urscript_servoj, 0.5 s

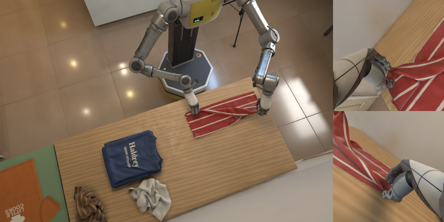R joints 18 52 -54 114 -11 -60 80, 595 -264 839, 31 -2 -95, 95 -4 31, 30, tips 15 28 134, 25 74 135, 7 74 135, -11 74 131. L joints 58 27 -48 76 46 -69 25, 785 95 937, -8 4 -100, -90 42 9, 30, tips 15 -28 134, 25 -74 136, 6 -74 136, -11 -74 131. Torso joints 772. Base. Camera 1038 -688 2459, -30 14 -94, 41 91 0
servoj([0.3108, 0.9027, -0.9377, 1.9965, -0.1944, -1.0494, 1.3935]) # right
rq_move(181) # right
set_thumb([0.015, 0.028, 0.134]) # right
set_index([0.025, 0.074, 0.135]) # right
set_middle([0.007, 0.074, 0.135]) # right
set_ring([-0.011, 0.074, 0.131]) # right
servoj([1.0068, 0.4765, -0.8327, 1.3295, 0.8091, -1.2034, 0.4363]) # left
rq_move(180) # left
set_thumb([0.015, -0.028, 0.134]) # left
set_index([0.025, -0.074, 0.136]) # left
set_middle([0.006, -0.074, 0.136]) # left
set_ring([-0.011, -0.074, 0.131]) # left
set_torso([0.772])
set_base([0.000, 0.000, 0.0000])

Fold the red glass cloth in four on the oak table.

servoj([0.3196, 0.8776, -0.9456, 1.9457, -0.2069, -1.0224, 1.3987]) # right
rq_move(182) # right
set_middle([0.007, 0.073, 0.135]) # right
set_ring([-0.011, 0.073, 0.131]) # right
rq_move(182) # left
set_base([0.000, 0.000, 0.0003])
